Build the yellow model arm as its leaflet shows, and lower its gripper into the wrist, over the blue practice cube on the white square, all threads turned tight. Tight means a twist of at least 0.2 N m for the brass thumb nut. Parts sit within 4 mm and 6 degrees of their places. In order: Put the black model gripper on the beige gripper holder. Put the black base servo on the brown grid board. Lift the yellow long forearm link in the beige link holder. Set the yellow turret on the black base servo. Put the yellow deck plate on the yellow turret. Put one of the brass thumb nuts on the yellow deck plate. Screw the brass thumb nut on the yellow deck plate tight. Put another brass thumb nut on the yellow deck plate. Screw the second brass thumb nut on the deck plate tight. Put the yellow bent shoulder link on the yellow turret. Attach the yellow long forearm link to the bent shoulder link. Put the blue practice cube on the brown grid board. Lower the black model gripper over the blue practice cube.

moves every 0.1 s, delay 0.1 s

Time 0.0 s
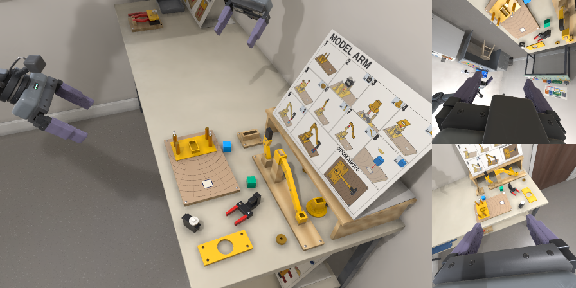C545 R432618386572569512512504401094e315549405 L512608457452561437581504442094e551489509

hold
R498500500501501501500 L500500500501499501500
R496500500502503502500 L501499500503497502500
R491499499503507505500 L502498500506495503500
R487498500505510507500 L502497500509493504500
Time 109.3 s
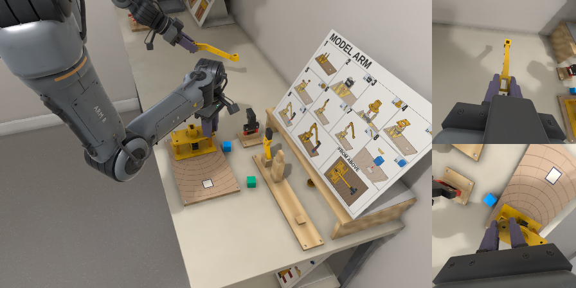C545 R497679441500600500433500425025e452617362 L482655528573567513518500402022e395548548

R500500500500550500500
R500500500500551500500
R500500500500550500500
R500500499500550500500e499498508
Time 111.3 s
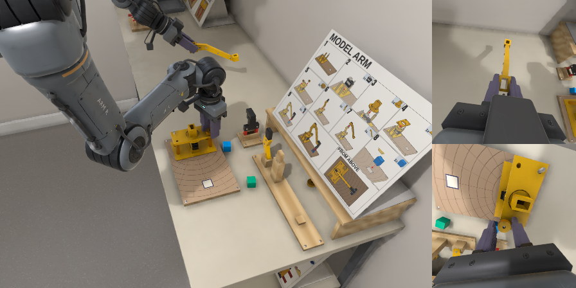C545 R497679440500600500421500561034e452617365 L482655528573567513518500402022e395548548

R500500500500450500500
R500500500500450500500
R500500500500450500500
R501500500501450500500
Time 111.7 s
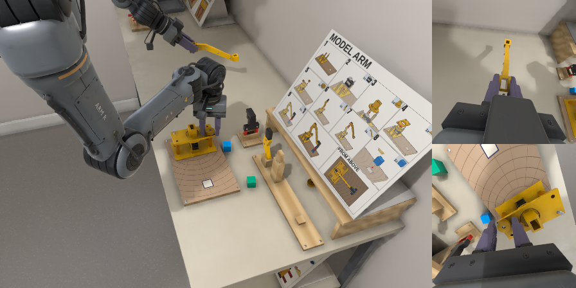C545 R497679441500600500401500486034e452617362 L482655528573567513518500402022e395548548

R500500500501450500500
R500500500500450500500
R500500500500450500500
R500500501500450500500
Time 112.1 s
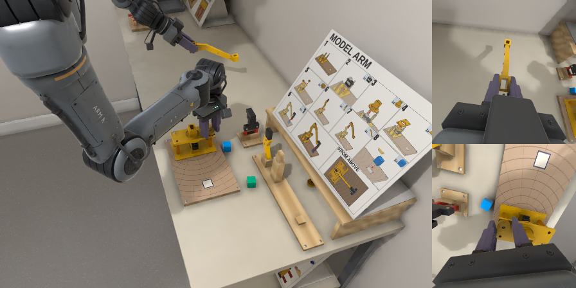C545 R497679440500600500440500420034e452617362 L482655528573567513518500402022e395548548

R500500501500450500500
R500499500500450500500
R500500500500450500500
R500500500500450500500
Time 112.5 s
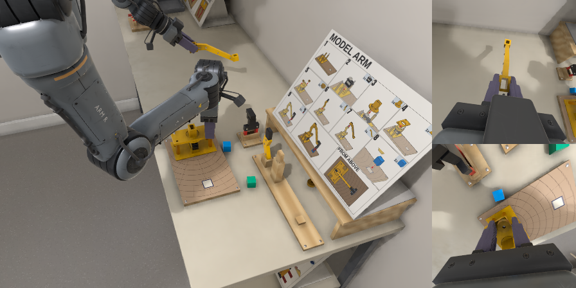C545 R497679440501600500514500401034e455617363 L482655528573567513518500402022e395548548

R501500500500450500500e505499504
R500500500500450500500
R499500500500450500500
R500500500500450500500
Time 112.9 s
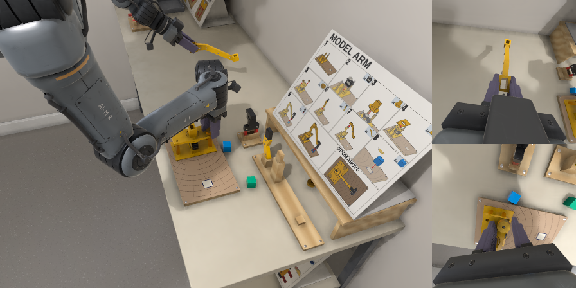C545 R496679440501600500580500440034e458616365 L482655528573567513518500402022e395548548

R501500500500450500500
R500500501500450501500
R500500500499453501500
R500500500499472500500e509496504
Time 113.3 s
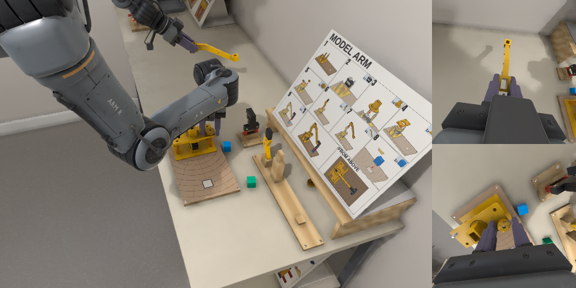C545 R497679441500600501599500513034e466613368 L482655528573567513518500402022e395548548

R500500500500491500500
hold
R501500500500501500466
hold
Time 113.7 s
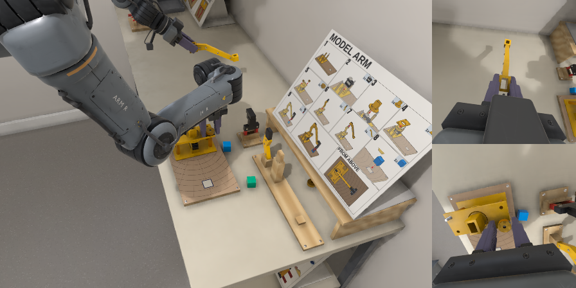C545 R497679440500600500596500529034e467613368 L482655528573567513518500402022e395548548

hold
hold
hold
hold
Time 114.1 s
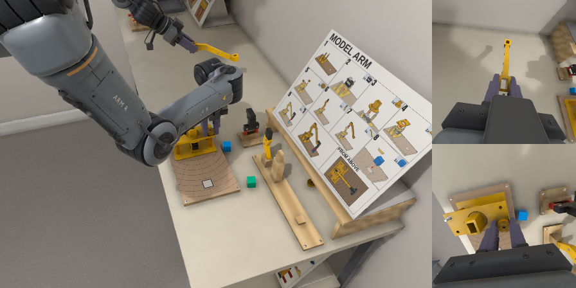C545 R497679440500600500596500529025e467613368 L482655528573567513518500402022e395548548

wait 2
R500500500500523500500
R500500501500545500500
R500500501500552500500
R500500500500553500500
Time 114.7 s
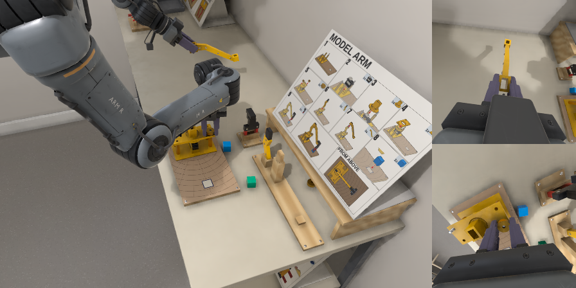C545 R497679440500600500599500485025e461615367 L482655528573567513518500402022e395548548

R500500500501553500500
R500500500501553500500
R500500500500553501500
R500500500500553501500
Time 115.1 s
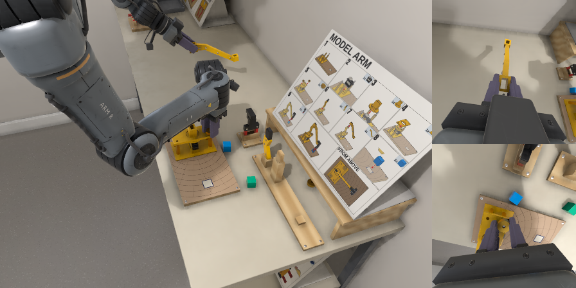C545 R497679440501600500557500418025e456616364 L482655528573567513518500402022e395548548

R501500500501553500500
R501500500501552500500
R501500500500552500500
R501500500500552500500
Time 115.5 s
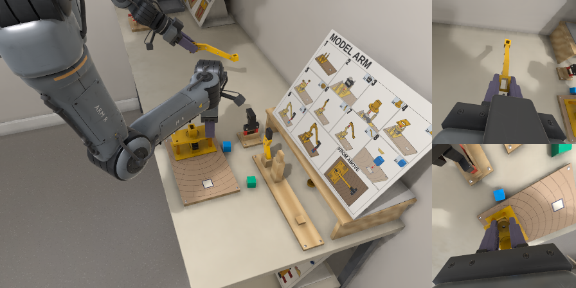C545 R497679441500600500479500402025e453617362 L482655528573567513518500402022e395548548

R501500500500552500500
R501500500501552500500
R500500499501552500500
R500500499500552500500
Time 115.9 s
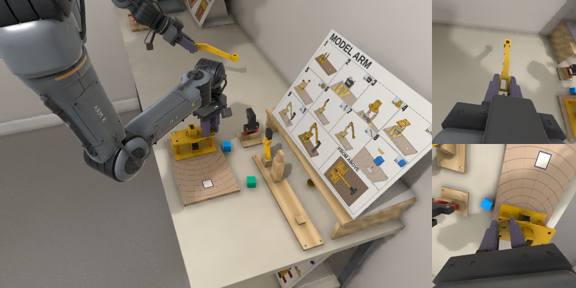C545 R497679441500600500414500449025e452617362 L482655528573567513518500402022e395548548

R500500499500552500500
R500500499500553500500
R500500499500553500500
R500500499500553501500e499498511
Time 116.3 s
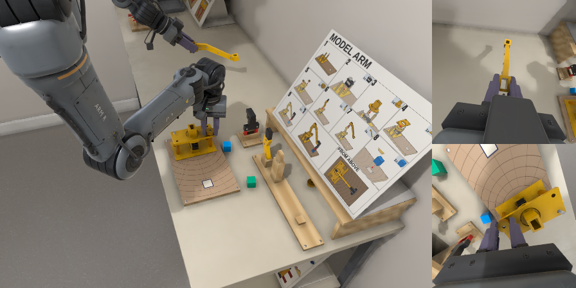C545 R497679441501600500404501527026e452617363 L482655528573567513518500402022e395548548

R500500500500553501500
R501500501500549500500
R501500500500530500500
R500500500500511500500
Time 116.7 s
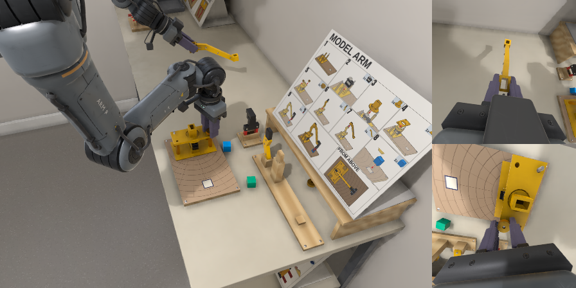C545 R497679441500600500446500584027e451616367 L482655528573567513518500402022e395548548

hold
hold
R500500500500501500512
hold
hold
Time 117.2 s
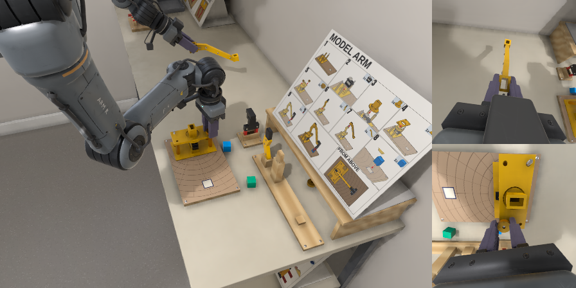C545 R497679441500600500450500587026e451616368 L482655528573567513518500402022e395548548

hold
R500498500
R500492500
R500483500
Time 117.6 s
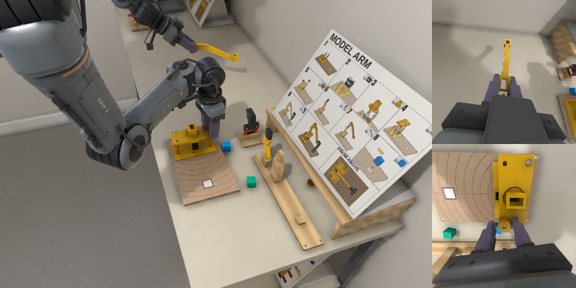C545 R497678440500600500451500587038e452616367 L482655528573567513518500402022e395548548

R501473500500498500500
R502468499501496499500
R502476498501490497500
R502487497502485496500
